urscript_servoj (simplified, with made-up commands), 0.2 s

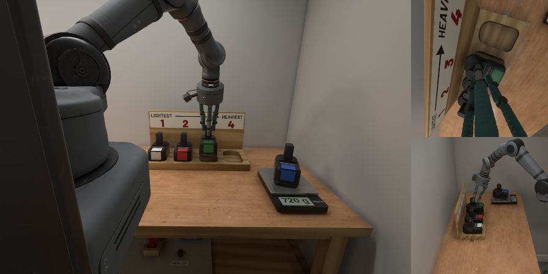R joints -19 57 42 88 11 40 -35, 642 -208 155, 35 0 -94, -47 -87 -17, 32. Torso joints 872. Base. Camera -136 -176 363, 95 -2 -30, -2 -100 2
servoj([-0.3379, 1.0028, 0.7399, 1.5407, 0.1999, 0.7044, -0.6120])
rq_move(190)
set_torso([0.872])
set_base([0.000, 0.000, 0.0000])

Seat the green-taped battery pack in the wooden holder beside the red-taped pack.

servoj([-0.3571, 1.0348, 0.7405, 1.5653, 0.2560, 0.6662, -0.6484])
rq_move(255)
